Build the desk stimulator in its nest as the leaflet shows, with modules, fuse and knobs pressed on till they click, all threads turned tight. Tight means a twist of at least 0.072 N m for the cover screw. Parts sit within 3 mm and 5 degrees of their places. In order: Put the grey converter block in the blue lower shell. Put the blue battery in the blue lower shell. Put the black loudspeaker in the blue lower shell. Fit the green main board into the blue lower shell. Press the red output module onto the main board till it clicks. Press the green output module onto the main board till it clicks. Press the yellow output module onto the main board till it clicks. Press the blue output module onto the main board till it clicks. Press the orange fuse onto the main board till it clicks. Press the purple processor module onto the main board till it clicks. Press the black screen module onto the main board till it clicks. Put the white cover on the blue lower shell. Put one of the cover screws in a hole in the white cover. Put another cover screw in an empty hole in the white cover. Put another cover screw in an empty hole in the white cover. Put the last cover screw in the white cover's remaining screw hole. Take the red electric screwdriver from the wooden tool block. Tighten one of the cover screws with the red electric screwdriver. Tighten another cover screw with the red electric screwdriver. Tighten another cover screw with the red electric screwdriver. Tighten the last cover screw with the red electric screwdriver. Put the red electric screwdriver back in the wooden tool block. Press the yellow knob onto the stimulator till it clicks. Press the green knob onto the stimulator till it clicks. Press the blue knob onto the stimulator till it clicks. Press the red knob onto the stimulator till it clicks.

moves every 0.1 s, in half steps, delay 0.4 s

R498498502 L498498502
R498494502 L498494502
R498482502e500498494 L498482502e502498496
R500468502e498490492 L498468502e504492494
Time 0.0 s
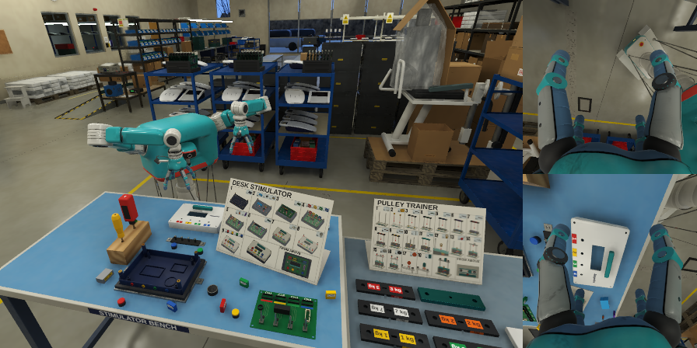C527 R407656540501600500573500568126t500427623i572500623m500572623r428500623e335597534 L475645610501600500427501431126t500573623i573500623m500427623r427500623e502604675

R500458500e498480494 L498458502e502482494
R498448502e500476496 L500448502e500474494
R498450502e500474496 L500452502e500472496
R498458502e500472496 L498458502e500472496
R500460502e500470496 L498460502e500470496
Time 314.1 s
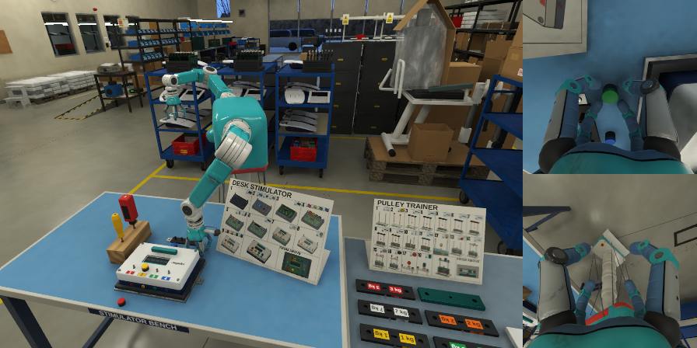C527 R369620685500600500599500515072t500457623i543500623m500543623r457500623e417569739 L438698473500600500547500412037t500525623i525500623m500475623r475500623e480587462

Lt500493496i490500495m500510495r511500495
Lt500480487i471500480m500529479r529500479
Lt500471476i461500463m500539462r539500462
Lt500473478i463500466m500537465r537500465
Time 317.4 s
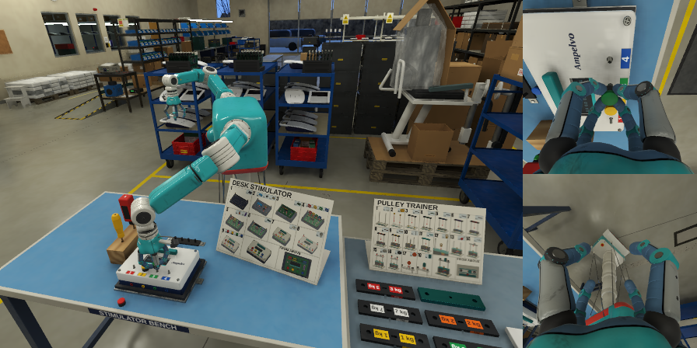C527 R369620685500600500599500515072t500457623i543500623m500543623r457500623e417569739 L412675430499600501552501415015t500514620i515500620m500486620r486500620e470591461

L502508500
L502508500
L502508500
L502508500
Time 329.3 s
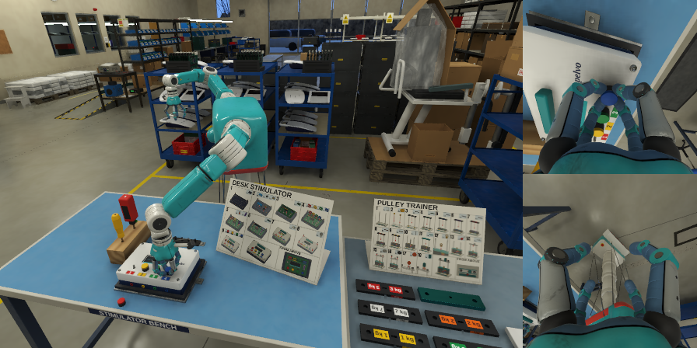C527 R369620685500600500599500515072t500457623i543500623m500543623r457500623e417569739 L423680428498600499573501432016t500514622i515500621m500485622r486500622e475589461

L502500500
L500502498502500500500i465500471r536500469
hold
hold
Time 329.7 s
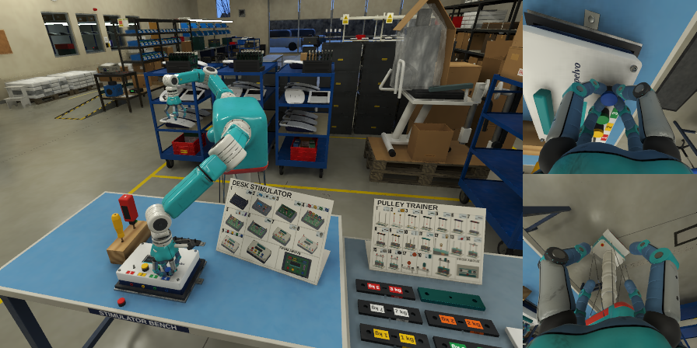C527 R369620686500600500599500515072t500457623i543500623m500543623r457500623e417569739 L423680428498600499573501432015t500513622i515500621m500485622r486500621e475590461

hold
L500498498
hold
hold
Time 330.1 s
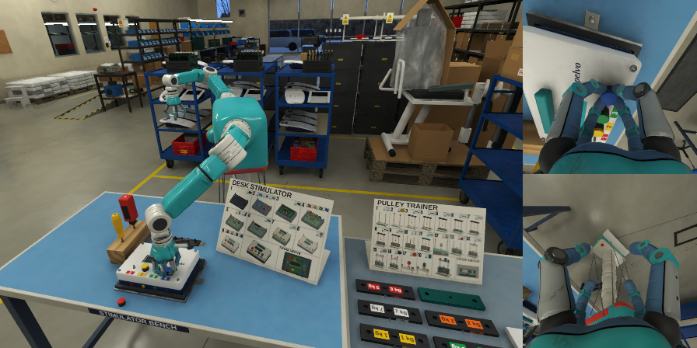C527 R369620685500600500599500515072t500457623i543500623m500543623r457500623e417569739 L423680427498600500573501432015t500513622i515500621m500485622r486500621e475589461

hold
L500498500
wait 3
Lt500475482i466500473m500535472r534500472
Lt500487493i481500490m500520489r519500489
Lt500501500i499500500m500501500r501500500
Lt500502500i501500500m500499500r499500500
Lt500502500i502500500m500498500r498500500
Lt500503499i503500499m500497499r497500499
Lt500508500i507500500m500492500r492500500
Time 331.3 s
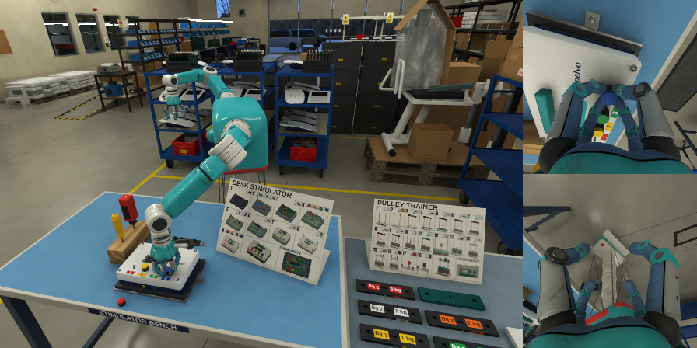C527 R369620685500600500599500515072t500457623i543500623m500543623r457500623e417569739 L423680428498600500573501432016t500514622i516500622m500484622r486500622e475589461

Lt500508501i509500501m500492501r491500501
L502498500i506500501m500494501
hold
hold
L504482500500500498500t500501500
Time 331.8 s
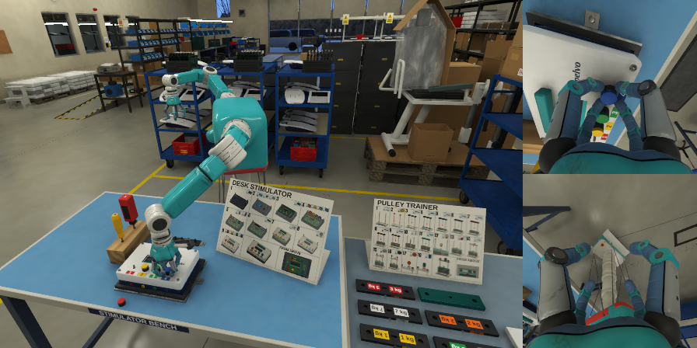C527 R369620685500600500599500515072t500457623i543500623m500543623r457500623e417569739 L423680427498600500573501432029t500521622i521500622m500479622r480500622e475589461

L508456498
L531438490
L561436480
L582452471
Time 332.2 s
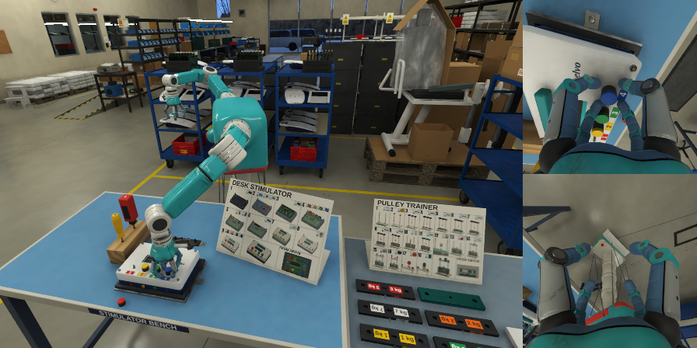C527 R369620685500600500599500515072t500457623i543500623m500543623r457500623e417569739 L423680427499600500573501432037t500525623i526500623m500475623r475500623e475589461

L586476469500500498500
L576490473
L559496478
L537496486
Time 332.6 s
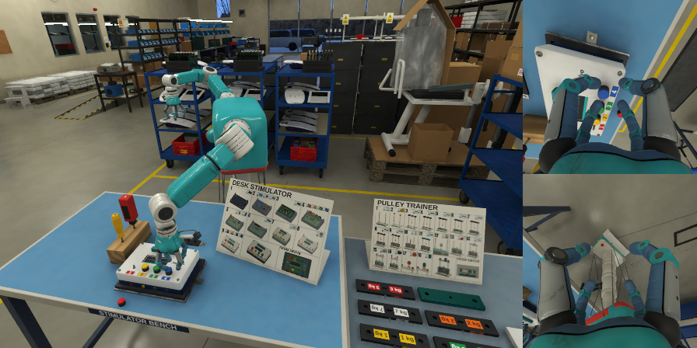C527 R369620685500600500599500515072t500457623i543500623m500543623r457500623e417569739 L432668424499600500573500432038t500526623i526500623m500475623r475500623e481582463

L516498495
hold
hold
L500498500
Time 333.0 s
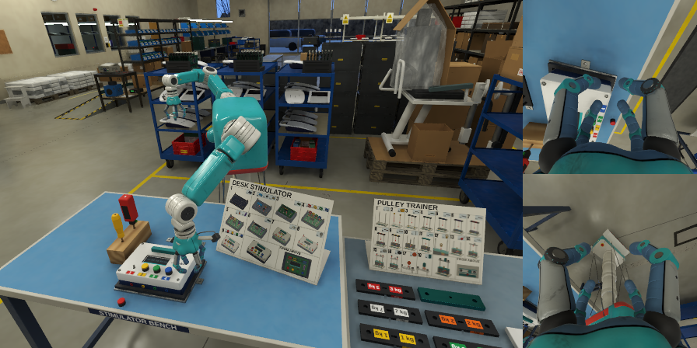C527 R369620685500600500599500515072t500457623i543500623m500543623r457500623e417569739 L447666419500600500573500432038t500526623i526500623m500475623r475500623e487576466

B499500495
B496500483
B492500465
R506496502 L502496502 B489500449
R506498502 B487498439
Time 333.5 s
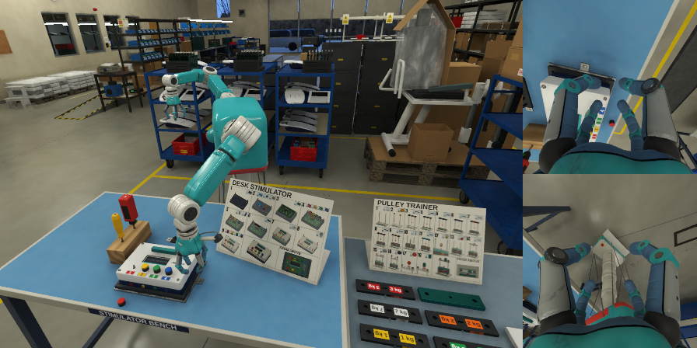C527 R369620685500600500599500515072t500457623i543500623m500543623r457500623e417569739 L448666418500600500573500432038t500526623i526500623m500475623r475500623e487576466

L496498502 B486497432
R500498502 B485497427
B486496430
L502498498 B489494439
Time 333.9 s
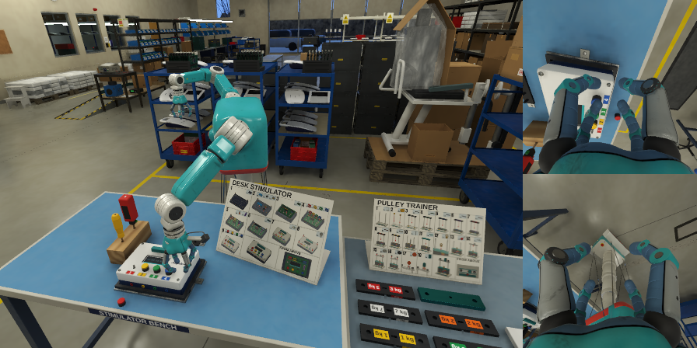C527 R379620693500600500600500507072t500457623i543500623m500543623r457500623e431569743 L435666421500600500567500426038t500526623i526500623m500475623r475500623e478576465

B492493451
L498498502 B496492469
R498498498 L502500498 B504492484
R498498496 B516491493
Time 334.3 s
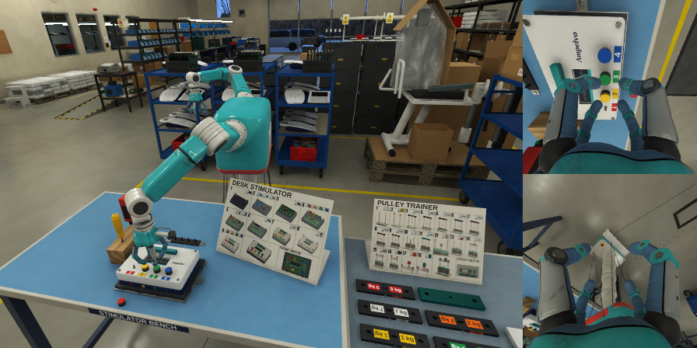C527 R401620706500600500599500490072t500457623i543500623m500543623r457500623e461569747 L409666429500600500554500416038t500526623i526500623m500475623r475500623e460576465

L498498500 B531492503
B543494514
R490500499 B551495514
B555496512
